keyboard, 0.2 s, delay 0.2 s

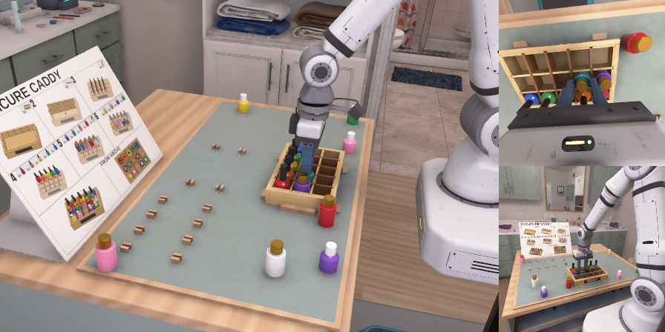R 147 524 921, 0 100 0, -26 0 -97, 31. Base. Camera 601, 2 50 87, 100 -4 0

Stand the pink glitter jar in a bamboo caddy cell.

> a2 r30 j1
